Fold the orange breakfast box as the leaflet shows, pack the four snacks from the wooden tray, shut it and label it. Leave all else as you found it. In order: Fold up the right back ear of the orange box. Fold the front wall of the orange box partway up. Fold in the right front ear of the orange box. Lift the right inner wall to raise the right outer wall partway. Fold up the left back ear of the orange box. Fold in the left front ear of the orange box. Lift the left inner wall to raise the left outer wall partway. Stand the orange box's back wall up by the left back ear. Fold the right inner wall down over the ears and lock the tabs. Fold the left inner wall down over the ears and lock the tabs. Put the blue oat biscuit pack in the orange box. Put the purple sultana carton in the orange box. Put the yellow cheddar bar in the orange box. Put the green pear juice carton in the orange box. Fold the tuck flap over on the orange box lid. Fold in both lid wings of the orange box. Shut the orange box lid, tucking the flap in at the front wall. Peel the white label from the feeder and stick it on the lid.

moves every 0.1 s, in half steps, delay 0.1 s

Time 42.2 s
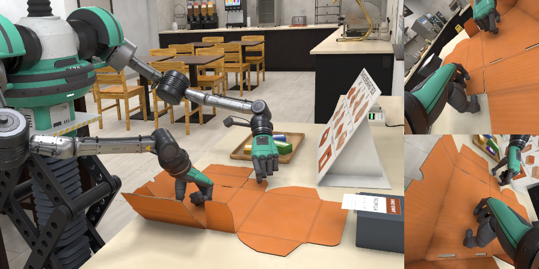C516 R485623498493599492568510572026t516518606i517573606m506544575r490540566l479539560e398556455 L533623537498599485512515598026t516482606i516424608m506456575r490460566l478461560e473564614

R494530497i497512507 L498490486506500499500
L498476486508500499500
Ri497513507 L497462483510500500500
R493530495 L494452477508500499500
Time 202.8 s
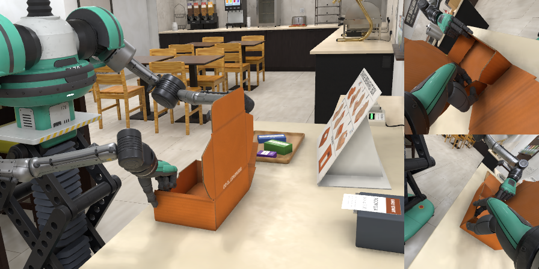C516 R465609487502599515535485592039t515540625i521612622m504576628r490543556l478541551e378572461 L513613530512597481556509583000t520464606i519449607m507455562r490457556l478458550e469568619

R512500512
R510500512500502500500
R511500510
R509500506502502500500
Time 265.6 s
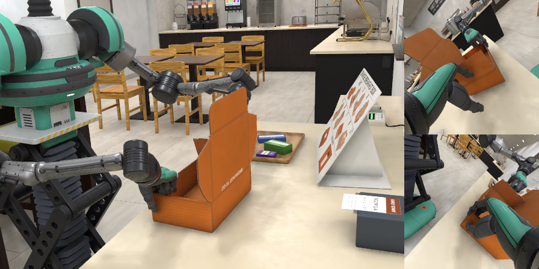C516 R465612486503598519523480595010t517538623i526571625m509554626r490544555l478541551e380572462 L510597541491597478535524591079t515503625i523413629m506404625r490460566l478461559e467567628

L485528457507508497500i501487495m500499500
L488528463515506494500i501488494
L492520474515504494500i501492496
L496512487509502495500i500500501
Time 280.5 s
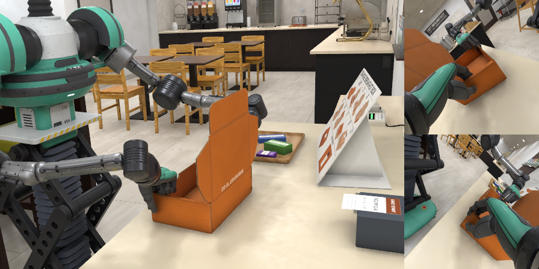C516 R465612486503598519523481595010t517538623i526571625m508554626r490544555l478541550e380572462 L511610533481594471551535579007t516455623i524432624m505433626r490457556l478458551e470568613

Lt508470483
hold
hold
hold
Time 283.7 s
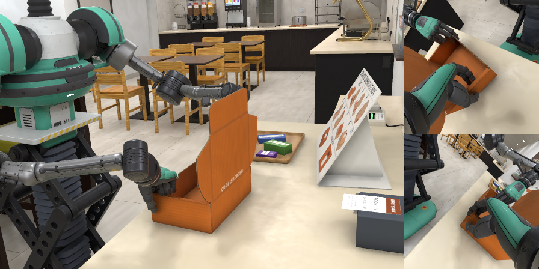C516 R465612486503598519523481595010t517538623i526571625m508554626r490544555l478541550e380572462 L504612532516597517567476570032t516476624i524427625m506431625r490459562l478460556e474563609

L494522497512506490500t499498501i500504500m500501500r500500502l500500502
L498522500i500504501r500500502
L498518500502500498500r500500502
L500514500i500502500l501500501
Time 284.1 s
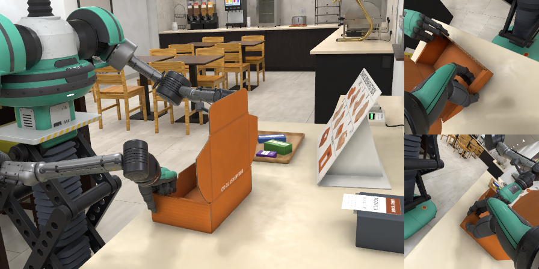C516 R465612486503598519523481595010t517538623i526571625m508554626r490544555l478541550e380572462 L503616532522595522567469567028t515475624i524431626m506432625r490459565l478460558e473564608

Lr500501501
Ll500501501
Ll500501501
hold
Li500505500m500505500
hold
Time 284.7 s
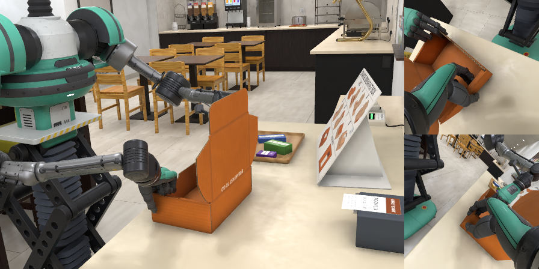C516 R465612486503598519523481595010t517538623i526571625m508554626r490544555l478541550e380572462 L503616532522595522567469567026t515475625i524434625m506434625r490460566l479461560e473564609

Li500505500m500505500
Li500505500m500505500
Li500505500m500505500
Li500505500m500505500
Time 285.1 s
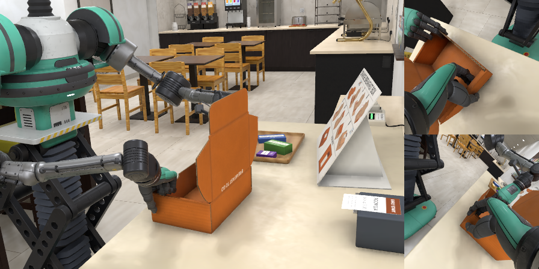C516 R465612486503598519523481595010t517538623i526571625m508554626r490544555l478541550e380572462 L503616532522595522567469568019t515475625i524441625m506441625r490460566l479461560e473564609

Li500505500m500505500
Li500505500m500505500
Li500506500m500505500
Lt500492499i499503499m500502499
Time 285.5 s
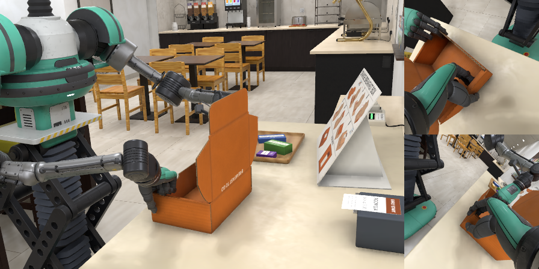C516 R465612486503598519523481595010t517538623i526571625m508554626r490544555l478541550e380572462 L503616532522595522567469568014t515475625i525445626m506447625r490460566l479461560e473564609

Lt502478494i497509496m499507496r500499498l500499498
L504502499t504466487i496515492m499512492r500500497l501500497
Lt504465484i496519490m499513491r500500497l501500497
Lt503465484i495520491m498514492r500500497l501499497
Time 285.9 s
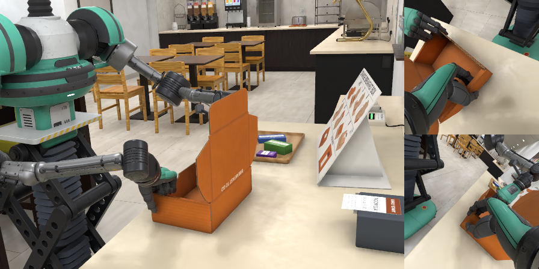C516 R465612486503598519523481595010t517538623i526571625m508554626r490544555l478541550e380572462 L504616532521595522567470568006t517469624i523447625m507450623r490460563l479461557e473564608

Lr500500497l501500498
Lr500500497l500500498
L502502500t503465484r500500497l500500498
hold
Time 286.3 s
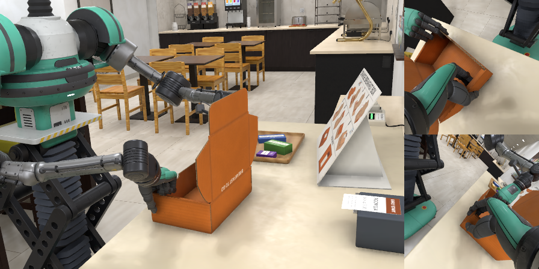C516 R465612486503598519523480595010t517538623i526571625m508554626r490544555l478541550e380572462 L504616532521596521567470568005t516469624i522447625m506450623r491460560l479460554e473564609

L502502500502500500500t502465484r500499497l500499498
L504502501499500504500
L504502503497502506500
L506502503495502505500t501465484r499499499l500499499
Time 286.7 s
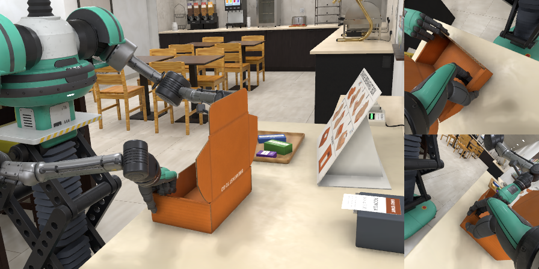C516 R465612486503598519523480595010t517538623i526571625m508554626r490544555l478541550e380572462 L504616533518596519568474569005t516468624i523447625m506450624r491459557l479459552e473564609

L506502503495500505500
L506502503495500505500
L505502505497500506500m499515491r500498499
L505502505495502505500
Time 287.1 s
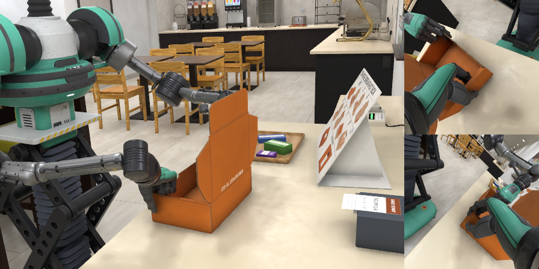C516 R465612486503598519523481595010t517538623i526571625m508554626r490544555l478541550e381572462 L504616533514598515569479570004t516467624i523446626m506450624r490458556l478458551e473564610

L505502505495500505500
L507502505495500505500t501467485i496520490
L507502505495500507500
L507502505495502507500
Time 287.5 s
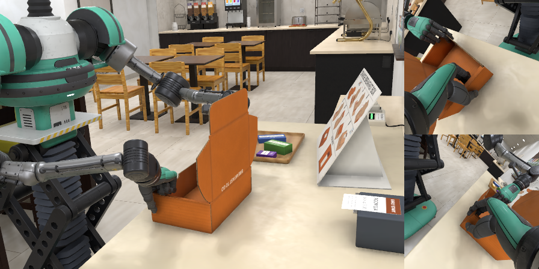C516 R465612486503598519523481595010t517538623i526571625m508554626r490544555l478541550e381572462 L504616533510599510570486570004t516467624i524446626m505451624r490457556l478458551e472565611

L507502505497502506500
L507502507499500504500t499468485
L507502507499500504500
hold
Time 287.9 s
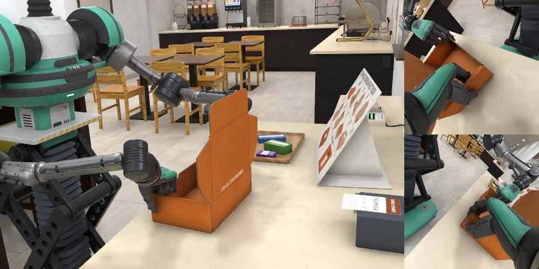C516 R465612486503598519523481595010t517538623i526571625m508554626r490544555l478541550e381572462 L504616533508599508570489570003t517467624i525446626m505451623r490456556l478458551e472565611

hold
R498520500t501518493i497492499m497487494 L505502505502498500500t498473489i495516493m500511493
R498516502t500507498i499497500m499495498r500500501 L504502503504498499500t499489497i498506498m500504498
R500510502t500499500i500501500m500501500 L504502501507498497500t500501500i501500500m499500500r500500501
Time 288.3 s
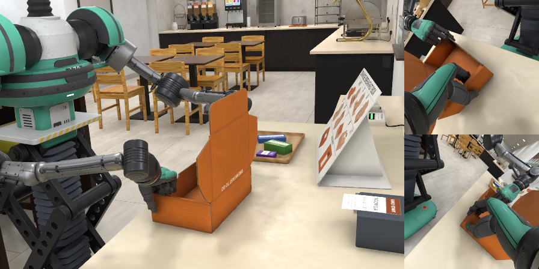C516 R465612486503598519523481596011t517538623i526571625m508554626r490544556l478541551e381572462 L504616533509599509570487570004t517467624i523445626m505451624r490456556l478458551e472565611

R499504504t500499500 L502502498507500495500i501499500m500499500r501500500
R501500504t500498500i500502500m500502500 L500500498t500502500i501499500m500499500r500499500
R501494504t500498500i500503500m501502500 L500498498503500496500t499502500i500498500m500498500
R501488504500502502500t500494500i499506500m501506499r500499501l500500501 L500494500500498500500t499504500i500494500m500494500r500501501l500500501
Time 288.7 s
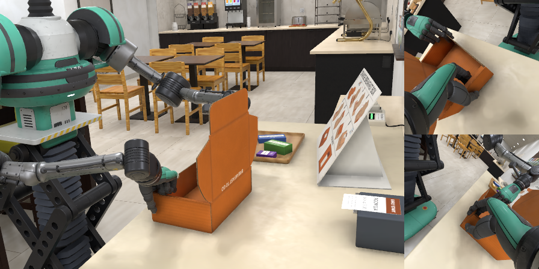C516 R465612486502598519523481595015t517535623i526574625m508557626r490544556l478541551e381572462 L504616533512598513569483570010t517471624i525443626m505449624r490455556l478458551e473565611

R502480502498504502500t499487501i499512500m500516499r500497504l501499503 L500486500498496502500t499509500i500486499m500485501r500502503
R500468500494510501500t498485501i497516499m499523498r500495506l501497504 L500470502495490503500t498515500i500484499m501481501r500503506l501502505
R502456498492514501500t498488501i496514499m499523497r500498507l501498505 L500456502493486505500t498518499i499486499m501482501r499501504l500501504e505490521
R507448497491518503500i496509499m497518497r500500507 L501442506486478510500t499509500r500503504l500501502
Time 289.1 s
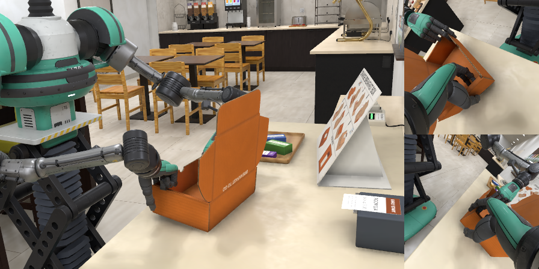C516 R466606486502599516529484594050t516520624i526592625m507577624r490540562l479539555e380571461 L504611533509599511565486575043t515486624i524427625m505429625r490458561l479460555e473564613

R515444494493522503500i495502500m498511499r500500507 L501436508481472515500t500500501m501494500r500502504l500500502
R529448487495526503500i495498500m499506500r500500506l500500502 L500432510477470518500t500494500
R542454481496528501500i496495501m500501501 L501434508475472516500
R548466478498526500500i496494501m500499501r500500502l500500502 L499448504480478511500t500495500r500499501l500500502
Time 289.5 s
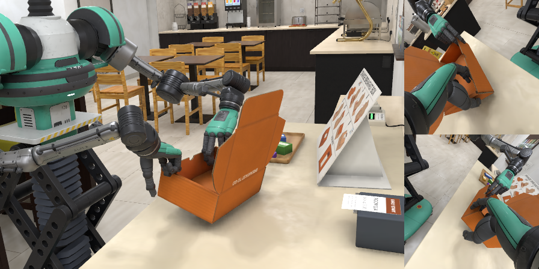C516 R471595484501599512545489589057t515517624i523593625m504585623r490540570l478539558e382569459 L504598534498600497550504587049t514488624i523423625m506423625r490460565l478460557e472564621

R546480477498520500500i497495501m502497502r500500502 L500468500488486508500t501494500
R529492485i498497500m501496502r500500501 Lt501493500i500502500m500502500l501501501
R513496494i499498500m501496501r500499498 L500494498t500488499i500505500m500505499r500500498l501500499
Rm501496501 Lt500484497i500507499m500507498r500500497l501500497
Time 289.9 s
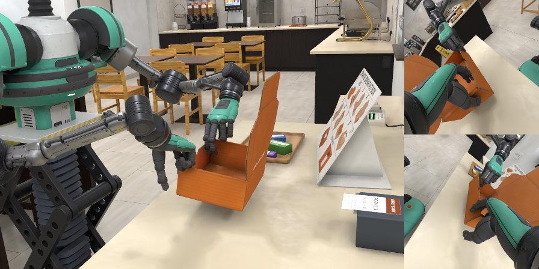C516 R477593480502599511553490584051t515517624i521586625m504581625r490540571l478539559e386567459 L504594534495600492544510589043t516484625i523425625m506425625r490460565l479461559e471564623

Ri500501500m502497501r500500495 Lt499489498i500504499m500504499r500500497
Ri501503500m502498500r500500498 Li500504500m500503500r500500497l500500498
Ri501504500m502499500r500500498 L498500500t499497500i501501501m500501501r500500497l500500498
R498504502i501505500m502499500r500501499 Lt499499500i501500501m500500501r500500497l500500498
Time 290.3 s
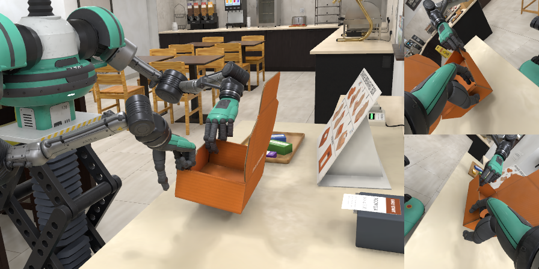C516 R477593480502599511552490584048t515517624i523584626m506577626r490539567l478539559e386567459 L504593534495600492544510589033t516478624i523430625m506430624r490460561l479460555e471564623

R491510505i500506500 L500498502t499500500i501499500r500499498l500499499
R485518506500496500500 L501496504t499500500i500498500m500498500r500499500
R481520507500494498500i500506499 L501496504t499501500r500499502l500500502
R478524509500492498500m501499499 L501496504t500499500i500501500m500501500
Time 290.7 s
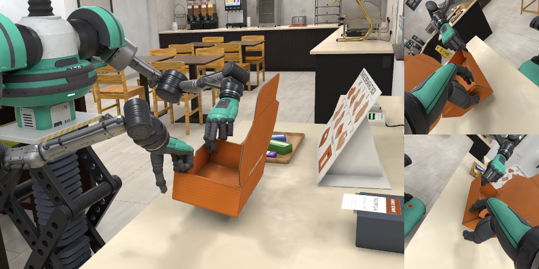C516 R475596481502599511551490586050t515517624i524587626m506577626r490540566l478539559e384568459 L504593535495600491544510589036t515479624i523428625m506429625r490459561l479459555e471564623

R481524507500492498500i499504499 L503496505t500502500i500497500m500496500r500500502l500501502
R481526507500490500500 Lt500504500i500495500m500494500r499500502l500500502
R485520506500492500500 Ll500500502
Ri499501500 Lr500500502
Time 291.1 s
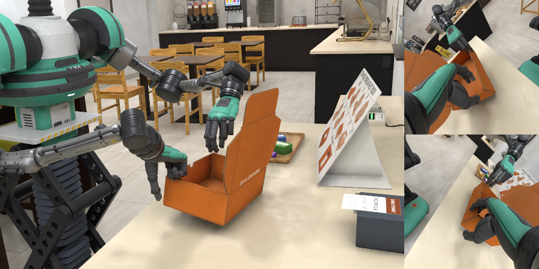C516 R471601483502599511545489589051t515517624i524590625m507577625r490540566l478539559e381570459 L504592535495600491544510589043t515482624i523424625m506424625r490459563l478460557e471564623

Ri499500500 Lr500500502l500500501
Ri499499500
R500500500 Lr500501501l501500501
Ri499498501 Lr500501501
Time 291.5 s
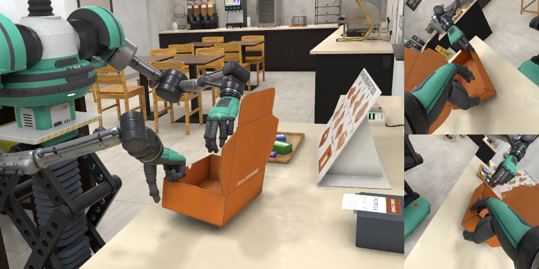C516 R471601483502599511545489589051t515517624i524589625m507576625r490540566l478539559e381570459 L504593535495600492544510589045t515483624i523424625m506423625r490459565l478460559e471564623

Ll501501501
hold
Ri499498500
Rm500501501
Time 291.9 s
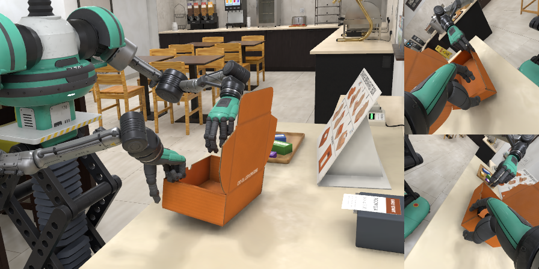C516 R471601483502599511545489589050t515517624i524588626m507576625r490540566l478539559e381570460 L504593535495600492544510589045t515483624i523424625m506423625r490460566l479461560e471564623

hold
hold
Ri499499500m500501500
hold
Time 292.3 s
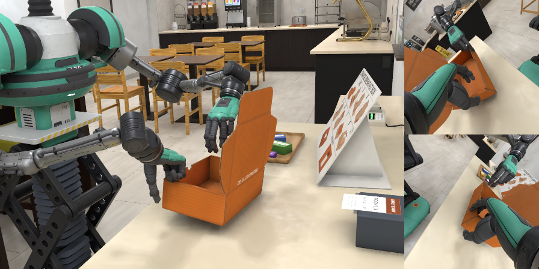C516 R471601483502599511545489589050t515517624i524588626m506576626r490540566l478539559e381570460 L504593535495600492544510589045t515483624i523424625m506423625r490460566l479461560e471564623

R498502502500498500500
R489510502498494498500
R483518505499490496500
R481524505499488496500
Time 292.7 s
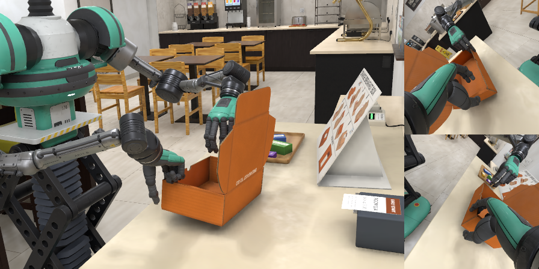C516 R469603483503599510542489590050t515517624i523588626m506576626r490540566l478539559e379570460 L504593535495600492544510589045t515483624i523424625m506423625r490460566l479461560e471564623

R483526503498488498500m500502499
R488524502498490498500i499498499
R491520503498492500500
R493516503500494500500
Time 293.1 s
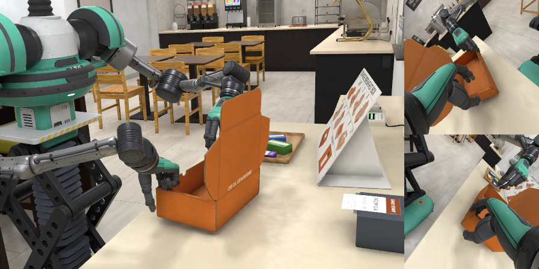C516 R467608484504599510535490593050t515517624i523587625m506577625r490540566l478539559e378571460 L504593535495600492544510589045t515483624i523424625m506423625r490460566l479461560e471564623

R496512501
R498506502500498500500m501501501
Ri500499501
hold
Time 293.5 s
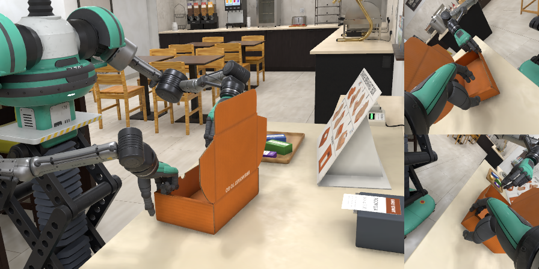C516 R466610484503599510533490594050t515517624i523587625m506577625r490540566l478539559e378571460 L504593535495600492544510589045t515483624i523424625m506423625r490460566l479461560e471564623

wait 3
R498498500
hold
hold
Rm501500500
Rm501500500
Rm500500499
Rm500501500
Rm500501500
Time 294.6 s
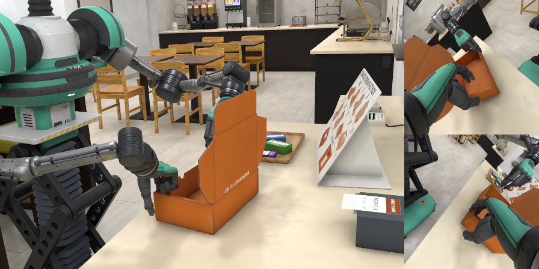C516 R466609484503599510533490594050t515517624i524587625m506577625r490540566l478539559e378571460 L504593535495600492544510589045t515483624i523424625m506423625r490460566l479461560e471564623

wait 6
Ri499499499
hold
Rm500501501
Ri500499502
Ri502516498
hold
Ri503516497
Ri501515495
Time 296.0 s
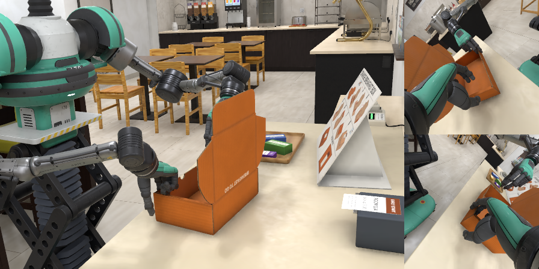C516 R466609484503599510533490594057t515517624i525601623m506577626r490540566l478539559e378571460 L504593535495600492544510589045t515483624i523424625m506423625r490460566l479461560e471564623

Ri499515494
Ri498515493
Ri499514492
Ri500512493
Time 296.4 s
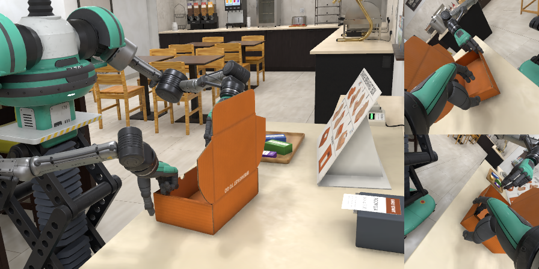C516 R466609484503599510533490594067t515517624i525621616m506577626r490540566l478539559e378571460 L504593535495600492544510589045t515483624i523424625m506423625r490460566l479461560e471564623

Ri500509494
Ri500505496
hold
hold
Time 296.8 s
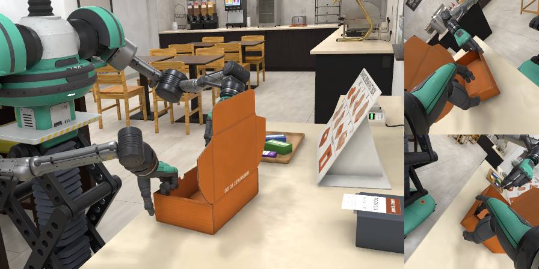C516 R466609484503599510533490594073t515517624i525632609m506577626r490540566l478539559e378571460 L504593535495600492544510589045t515483624i523424625m506423625r490460566l479461560e471564623

R500490498
R500478498
R502462498
R504452499
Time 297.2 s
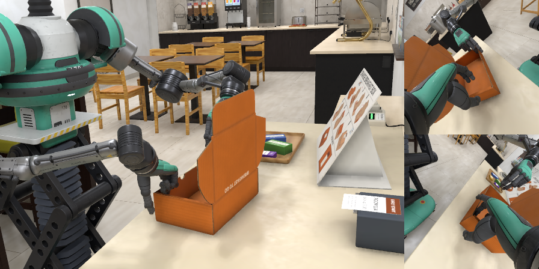C516 R466607484503599510533490594073t515517624i525632608m506577626r490540566l478539559e378570460 L504593535495600492544510589045t515483624i523424625m506423625r490460566l479461560e471564623

R511444494500506500500
R520442491500514500500
R529446487500520500500
R531454485500522500500
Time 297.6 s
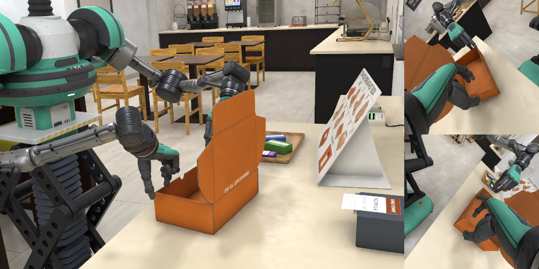C516 R469596483504599509539490592073t515517624i525632608m506577626r490540566l478539559e381568458 L504593535495600492544510589045t515483624i523424625m506423625r490460566l479461560e471564623

R522472490500516500500
hold
hold
R500500500
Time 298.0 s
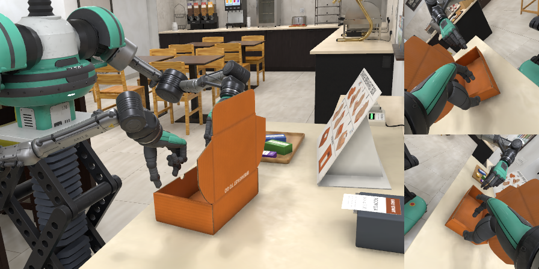C516 R472591481505599509547490588073t515517624i525632608m506577626r490540566l478539559e382567457 L504593535495600492544510589045t515483624i523424625m506423625r490460566l479461560e471564623

hold
R492496487502508498500 L509500518500498498500t500506500i500494500m500494500
R480490464502524498500 L528502551501494496500t500510500i500489500m500490500
R468484440503540496500 L545504585501488492500
R461480429503550496500 L554506602501486492500
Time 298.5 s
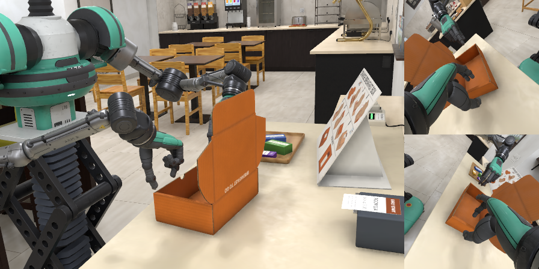C516 R470589474507599509559488580073t515517624i525632608m506577626r490540566l478539559e375567455 L509593544498600492541508591062t515491624i524414625m506414625r490460566l479461560e470563630

R460478426505552497500 L558506611502486490500
R462480427505550497500 L562506614502486490500
R467484434505544497500 L562508614502484490500
R474488451503534496500 L562508614502484490500
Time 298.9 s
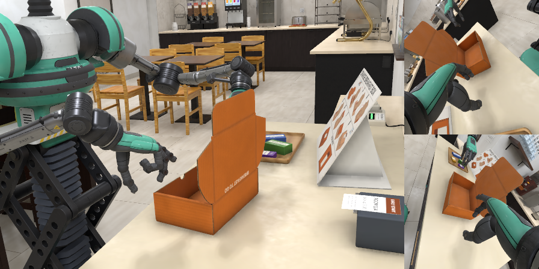C516 R462585460514599509582484555073t515517624i525632608m506577626r490540566l478539559e358564453 L522594566505600492532506595065t515493624i524413625m506413625r490460566l479461560e466559643

R485492471502522498500 L562508614502486490500
R492496487500510500500 L562508614502486490500
L562508614502486490500
R500500498 L562508614502484490500
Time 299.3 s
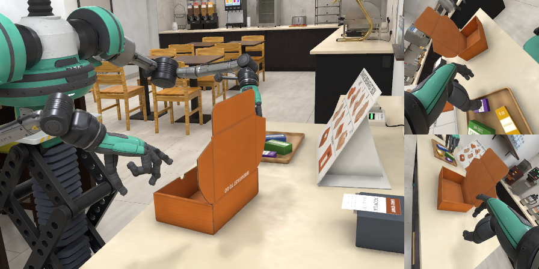C516 R460584456515598508587482546073t515517624i525632608m506577626r490540566l478539559e354563453 L534596589513599494522503597065t515493624i524413625m506413625r490460566l479461560e463555651

L562506614502484490500
L562506614502484490500
L562506614502486488500
L560508612504486490500
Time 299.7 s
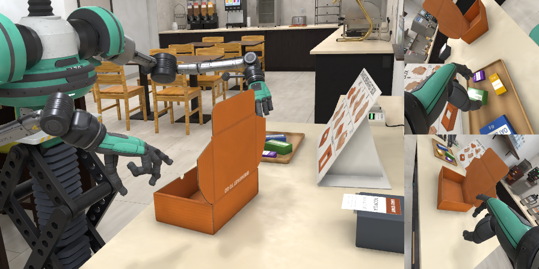C516 R460584456515598508587483547073t515517624i525632608m506577626r490540566l478539559e354563453 L547598612520598496512502599065t515493624i524413625m506413625r490460566l479461560e463551654

L557508605504486490500
L551506594503486492500
L537506569501490492500
L519502534
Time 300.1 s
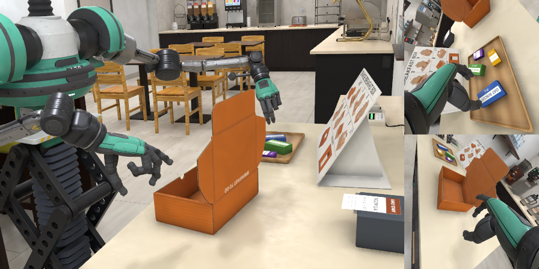C516 R460584456515599508587483547073t515517624i525632608m506577626r490540566l478539559e354563453 L557599631525597498503501600065t515493624i524413625m506413625r490460566l479461560e467548651

hold
L500500498502500500500
hold
hold
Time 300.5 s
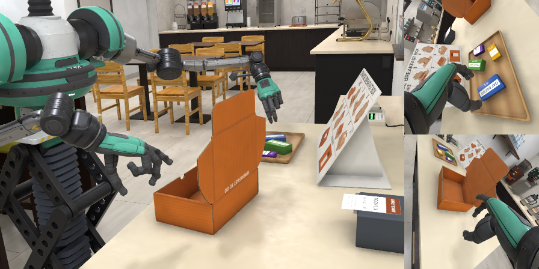C516 R460584456515598508587483547073t515517624i525632608m506577626r490540566l478539559e354563453 L558599632526597499503500600065t515493624i524413625m506413625r490460566l479461560e468548651

L500498500
hold
L500498502
L497496504
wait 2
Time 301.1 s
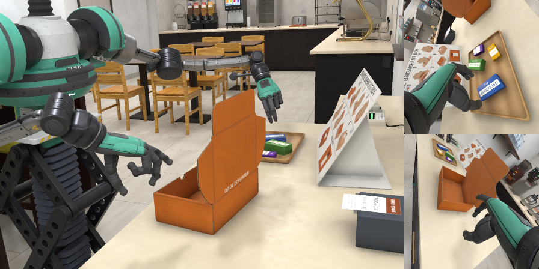C516 R460584456515599508587483547073t515517624i525632608m506577626r490540566l478539559e354563453 L558599633526597499503500600065t515493624i524413625m506413625r490460566l479461560e468548651

hold
L501522496t500499500i500502500m500502500
L501546494
L501562492
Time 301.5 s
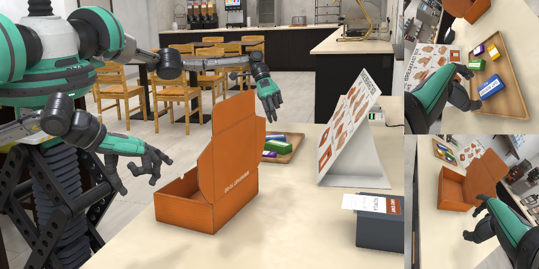C516 R460584456515598508587483547073t515517624i525632608m506577626r490540566l478539559e354563453 L558601632526597499503500600064t515493624i523414625m506414625r490460566l479461560e468549650

L501560494
L501552494
L500544498502500500500
L500536500
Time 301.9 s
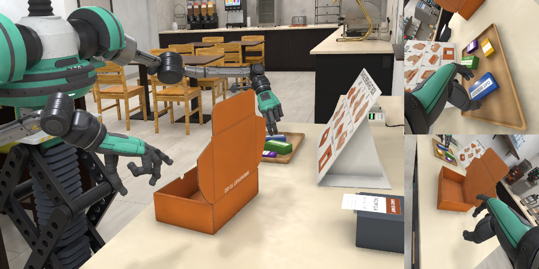C516 R460584456515599508587483547073t515517624i525632608m506577626r490540566l478539559e354563453 L558613631526597499503500600062t515492624i523415625m506415625r490460566l479461560e470552645

L498532500
L500518500
hold
hold
